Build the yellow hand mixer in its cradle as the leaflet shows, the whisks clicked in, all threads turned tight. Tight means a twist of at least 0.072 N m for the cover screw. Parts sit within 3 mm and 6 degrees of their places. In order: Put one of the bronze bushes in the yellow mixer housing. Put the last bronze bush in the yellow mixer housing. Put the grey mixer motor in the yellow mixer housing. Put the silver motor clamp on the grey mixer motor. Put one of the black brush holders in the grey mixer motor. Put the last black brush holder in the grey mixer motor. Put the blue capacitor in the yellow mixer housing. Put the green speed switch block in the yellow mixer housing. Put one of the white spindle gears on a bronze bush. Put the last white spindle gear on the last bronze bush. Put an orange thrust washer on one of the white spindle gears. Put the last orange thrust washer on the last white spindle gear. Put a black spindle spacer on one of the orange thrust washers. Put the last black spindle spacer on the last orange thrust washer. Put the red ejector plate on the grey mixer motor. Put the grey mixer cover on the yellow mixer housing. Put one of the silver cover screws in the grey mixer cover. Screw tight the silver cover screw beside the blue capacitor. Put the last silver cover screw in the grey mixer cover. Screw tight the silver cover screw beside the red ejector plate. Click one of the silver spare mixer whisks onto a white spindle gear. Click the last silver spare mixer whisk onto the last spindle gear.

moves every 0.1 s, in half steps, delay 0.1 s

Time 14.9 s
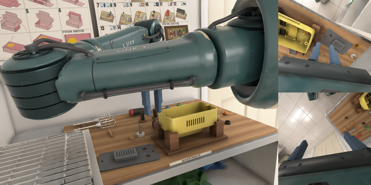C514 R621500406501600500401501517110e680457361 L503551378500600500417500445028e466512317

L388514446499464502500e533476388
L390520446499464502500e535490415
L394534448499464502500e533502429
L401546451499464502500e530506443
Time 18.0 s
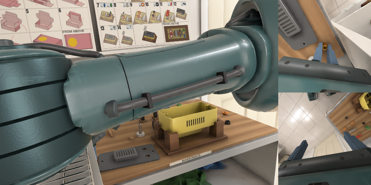C514 R621500406501600500401501517110e679458361 L462580358499600500458499409014e477512285

L507446505500510500500
L513428510500518500500
L532416522500524500500e491492516
L554412537500530500500e482496527
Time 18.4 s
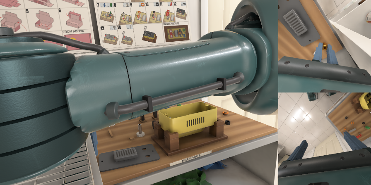C514 R621500406501600500401501517110e679459361 L465567359499600500449499414014e477511285

L570422550500532500500e472490547
Re500502500 L584436558500532500500e467478564
L593452564500530500500e467470580
L598466566499532497500e467482597
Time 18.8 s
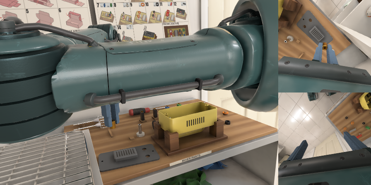C514 R621500406501600500401501517110e679458361 L480551370498600500431499428014e472508294

L602480568499532497500e470498611
L601490569501532498500
L601502569500532500500
L598514566500530500500
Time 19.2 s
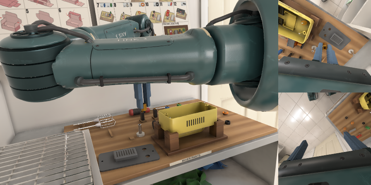C514 R621500406501600500401501517110e679458361 L502547385499600500415499447014e465506318

L586530559503528499500
L567542547501524498500
L539544527501516498500
L515540511502508501500
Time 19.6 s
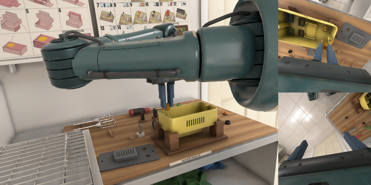C514 R621500406501600500401501517110e679458361 L519554396499600500407499464014e467508342

L502524501
hold
hold
hold
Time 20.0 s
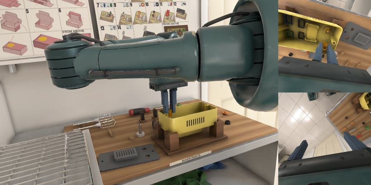C514 R621500406501600500401501517110e679458361 L520558397499600501406499466014e467508344

L499508502
L499518502499502497500
hold
L500504500500500500500
hold
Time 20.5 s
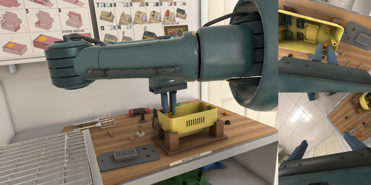C514 R621500406501600500401501517110e679458361 L520560397500600500406500467014e467508343

hold
L500516500
L500532500
L500534500
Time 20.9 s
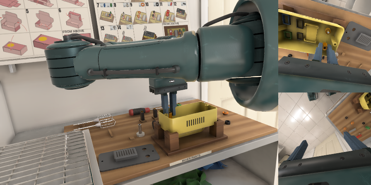C514 R621500406501600500401501517110e679458361 L520562397500600500406500467014e467509344

L500528500
L500516500
hold
hold
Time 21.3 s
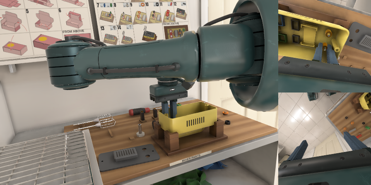C514 R621500406501600500401501517110e679458361 L520567397500600501406500467014e467509344

L500502500
L500500500500500500510
L500500500500500500506
hold
hold
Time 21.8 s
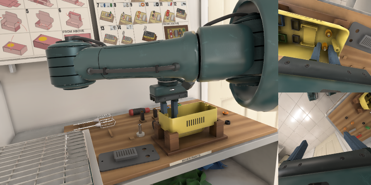C514 R621500406501600500401501517110e679458361 L520567397500600500406500467024e467509344

hold
hold
L500480500
L500460500500498500500
L500448500500494500500
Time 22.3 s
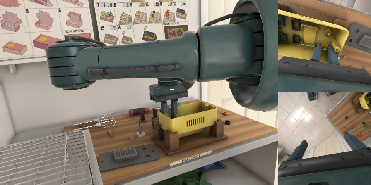C514 R621500406501600500401501517110e679458361 L520566397500600500406500467020e467509344

L500446500500486500500
L501458503500462500500
L500472506500436500540
L500480511500420500540
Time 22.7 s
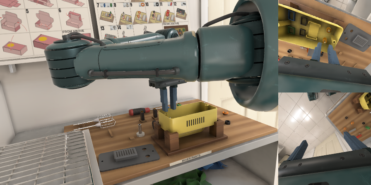C514 R621500406501600500401501517110e679458361 L520555397499600501412500453020e467508344

L501482513500414500540
L501484518498412499532
L502486520500412500500
L501490524500410500500
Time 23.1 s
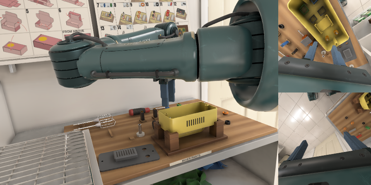C514 R621500406501600500401501517110e679458361 L520551400499600500455500411048e468509347

L501494524500412500500
L499496523500412500500
L501498524500410500500e505498519
L501500524500412500500e505496519
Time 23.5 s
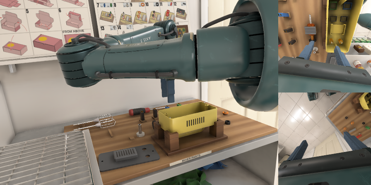C514 R621500406501600500401501517110e679458361 L520549405499600500521500402062e469509352

L500504526500412500500e508498518
L501506524500412500500e506502517
L501508524500412500500e506504517
L502510522500412500500e506504517
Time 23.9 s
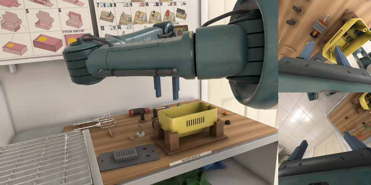C514 R621500406501600500401501517110e680457361 L521550411500600499577500436062e471509356

L500512522500412500500e503500514
L501514520499412502500
L501514520501410503500
L501518518502410501500
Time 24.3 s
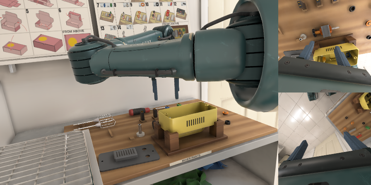C514 R621500406501600500401501517110e679458361 L521552416500600499600500496062e472510359

L500518515500412500500
L499520513500412500500
L502522512500412500500
L501524509500410500500
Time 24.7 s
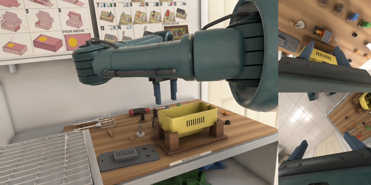C514 R621500406501600500401501517110e679458361 L521556419500600500581500559062e473511361

L501524509500412500500
L501524507500412500500
L500524504500412500500
L501522503502418501500
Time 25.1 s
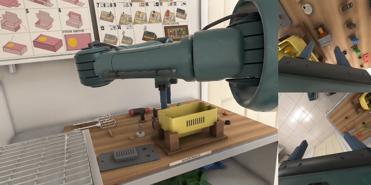C514 R621500406501600500401501517110e679458361 L521562421500600500527500596062e474512362

L499518502500428500500e501498503
L500514500500444500500
L500510500500462500500
L500506500500482500500
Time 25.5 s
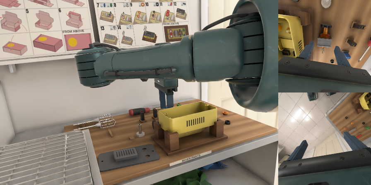C514 R621500406501600500401501517110e679458361 L521566421500600501474499597062e474513362

hold
hold
hold
L502514501
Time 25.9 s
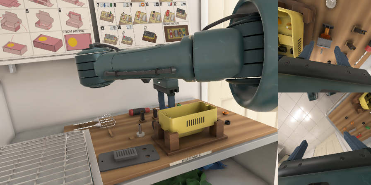C514 R621500406501600500401501517110e679458361 L521566421500600501466499594062e474513362

L503528499
L503536499
L501538498
L500536500
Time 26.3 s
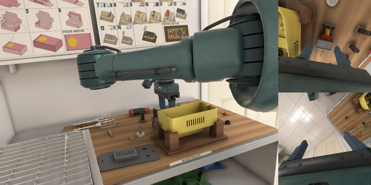C514 R621500406501600500401501517110e679458361 L522572421500600501466499594062e474514362

L500530500
L500516500
hold
hold
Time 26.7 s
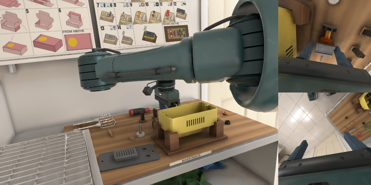C514 R621500406501600500401501517110e679458361 L522577421500600501466499594062e474515362

L500500500500500500460
L500500500500500500460
L500500500500500500460
L500500500500500500460
L500500500500500500490
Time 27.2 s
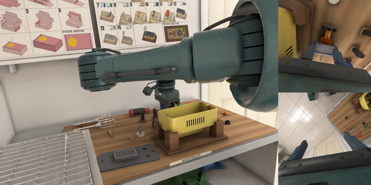C514 R621500406501600500401501517110e679458361 L522577421500600501466499594048e474515362

L500500500500500500490
L500500500500500500490
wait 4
L500486500
L500470500
L500458500500500500500
L500452500
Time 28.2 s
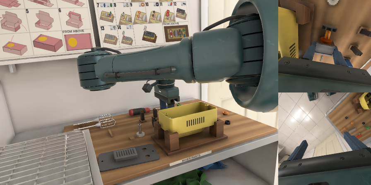C514 R621500406501600500401501517110e679458361 L522574421500600501466500594048e474515362

L500450500
L500454500500504500500
L502458501500522500500
L503462499500542500500
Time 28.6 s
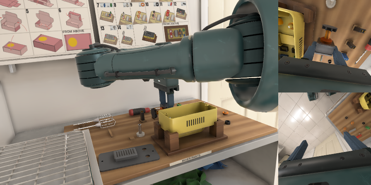C514 R621500406501600500401501517110e679458361 L521564421500600500469500595048e474513362

L502456496500562500500
L502448494500576500500
L503442493500582500500e500484504
L506442490500584500500e500482504
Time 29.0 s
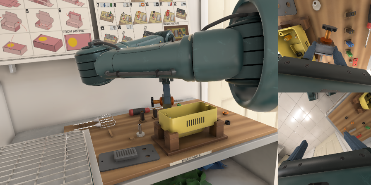C514 R621500406501600500401501517110e679458361 L522554421500600500518500598048e474511363

L506442485500584500500
L508444481500584500500
L512448477500584500500
L513452473500584500500
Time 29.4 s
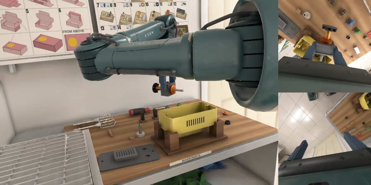C514 R621500406501600500401501517110e679458361 L523542417500600500572500569048e474508363

L516456466500586500500
L517464459500584500500
L519478454500584500500
L522492453500584500500
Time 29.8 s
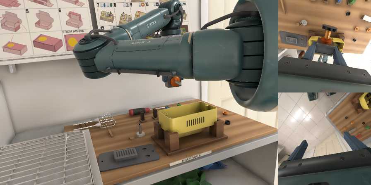C514 R621500406501600500401501517110e679458361 L527534409499600500599501512048e474507363

L521512454498584499500
L519526458498584499500
L516538466500584500500
L511544474501582498500e490504477
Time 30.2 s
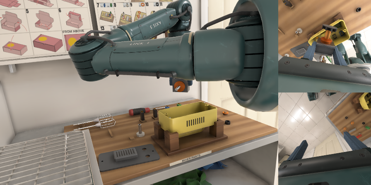C514 R621500406501600500401501517110e679458361 L531538400499600500587501450048e473508360

L507550483498582499500e490504481
L504550491500578500500e494506489
L504548495500558500500e496508490
L501544498500538500500e496506490
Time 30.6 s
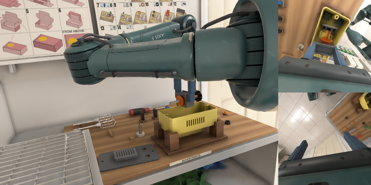C514 R621500406501600500401501517110e679458361 L533549396499600500544500410048e471509357

L500542500500520500500
L500536500
L500520500
hold
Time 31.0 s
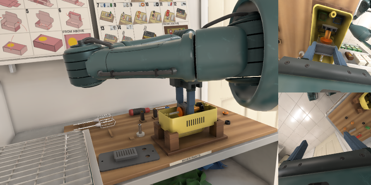C514 R621500406501600500401501517110e679458361 L533558396499600500532500405048e470510355

hold
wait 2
L501504498
L501510498500498500500
L500512500
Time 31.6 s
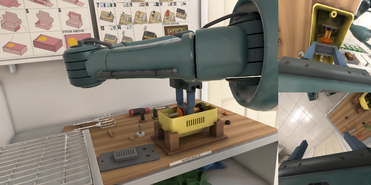C514 R621500406501600500401501517110e679458361 L533559396499600500533500405048e470511355

L500510500
hold
hold
hold
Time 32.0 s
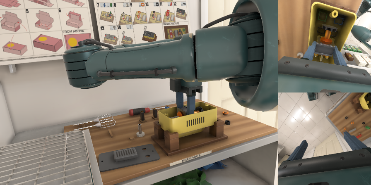C514 R621500406501600500401501517110e679458361 L533561396499600500533500406048e470511355

L500502500
L500508500
L500510500
L500508500
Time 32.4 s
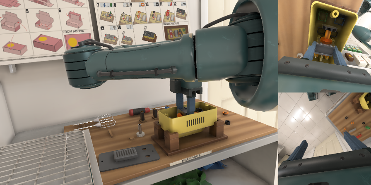C514 R621500406501600500401501517110e679458361 L533563396499600500533500406048e470511355

L500504500
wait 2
L500500500
L500500500499500502510
L500500500499500502505
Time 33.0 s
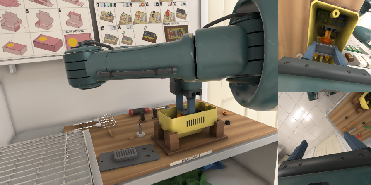C514 R621500406501600500401501517110e679458361 L533563396499600500533500406048e470511354

hold
hold
hold
hold
L500482500
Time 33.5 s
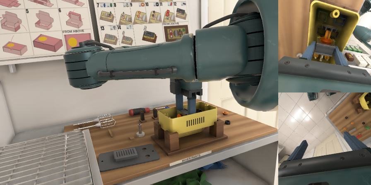C514 R621500406501600500401501517110e679458361 L533563396498600500533500406053e470512355

L502462501
L509450510501492498500
L519448527501478498516
L541460558500460500500
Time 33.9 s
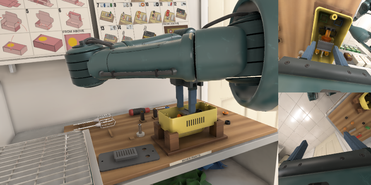C514 R621500406501600500401501517110e679458361 L534555398499600500538500407053e471511356

L561478583500444500500e559500600
L572492599500436500500
L574502604500434500500
L574514604500434500500
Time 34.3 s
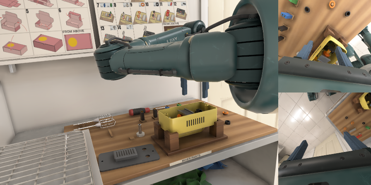C514 R621500406501600500401501517110e679458361 L547551416499600499572500431069e482511375

L574522604502434501500
L573536601502432501500
L567548594503434499500
L556562579503440499500
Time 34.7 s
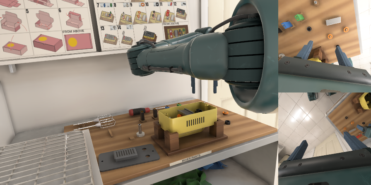C514 R621500406501600500401501517110e679458361 L563556438499600499597500474069e501513392

L542570560502446501500
L523564538502458501500
L510550517503472499500
L502528505503486499500
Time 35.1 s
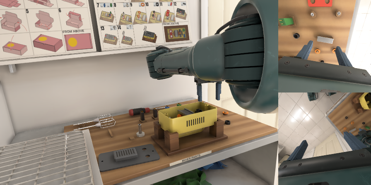C514 R621500406501600500401501517110e679458361 L571569449500600499600500510069e515518399

L497510501502496501500
hold
hold
L499510502
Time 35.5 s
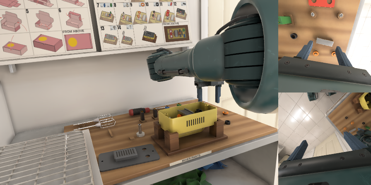C514 R621500406501600500401501517110e679458361 L571571449500600500599500514069e516520398

L499522502500502500500
L500530500
L502530501
L500528500
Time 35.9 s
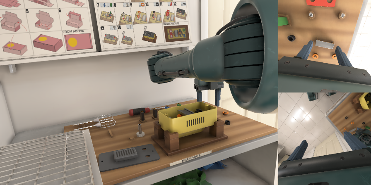C514 R621500406501600500401501517110e679458361 L571576450500600500599500513069e516521398

L500524500
L500514500
hold
hold
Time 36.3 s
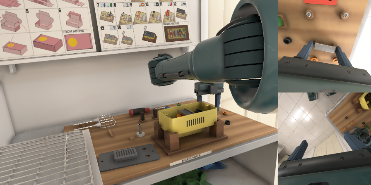C514 R621500406501600500401501517110e679458361 L571580450500600500599500513069e516524398

L500500500500500500460
L500500500500500500460
L500500500500500500460
L500500500500500500460
L500500500500500500490
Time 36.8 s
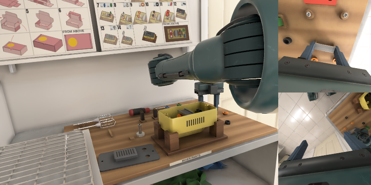C514 R621500406501600500401501517110e679458361 L571580450500600500599500513056e516524398

L500500500500500500490
L500500500500500500490
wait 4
L500484500500502500500
L498464499500508500500
L494442493500520500500
L488424482500534500500
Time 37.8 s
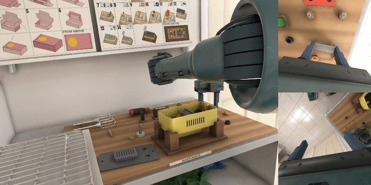C514 R621500406501600500401501517110e679458361 L571577450500600500599500510056e516522398

L471414460500548500500
L456412439500558500500
L442424420498560499500
L436442409498560499500
